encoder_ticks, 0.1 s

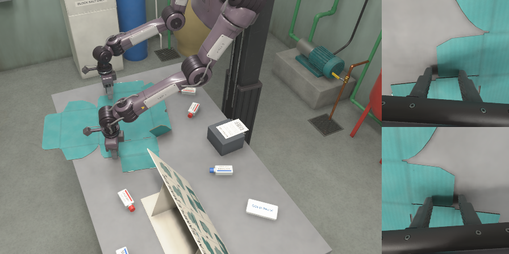R joints 12 2 3 62 -22 -73 20, 494 -207 20, 0 9 -100, -3 -100 -9, 44. L joints 27 -3 -1 42 -8 -70 -7, 551 165 21, -3 -8 -100, -27 -96 9, 44. Torso joints 933. Base. Camera 651 1155 1118, -28 -65 -70, -93 37 3
2187,2068,2077,2754,1797,1216,2277,44,2355,2015,2039,2531,1961,1248,1974,44,933,0,0,2048

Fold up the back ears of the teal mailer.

2205,2066,2062,2715,1810,1229,2276,44,2375,2010,2031,2482,1970,1266,1975,44,933,0,0,2048
